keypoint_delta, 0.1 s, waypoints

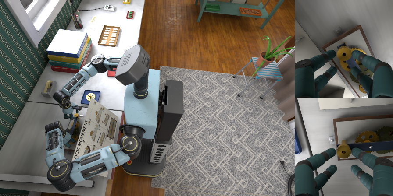R -440 1071 508, 0 100 0, -14 0 -99, 27, tips 19 -22 131, 19 22 131, -19 22 131, -19 -22 131. L -426 1072 318, 0 100 0, -82 0 57, 28, tips 19 22 131, 19 -22 131, -19 -22 131, -19 22 131. Base. Camera 1166, 6 85 53, 100 -7 0

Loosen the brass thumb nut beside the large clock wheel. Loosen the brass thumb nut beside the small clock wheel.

R501500502505499494495499505t500501500i500499500m500500500r500501500 L502500498508500503493500498t500500500i500500500m500500499r500500499 B501500500
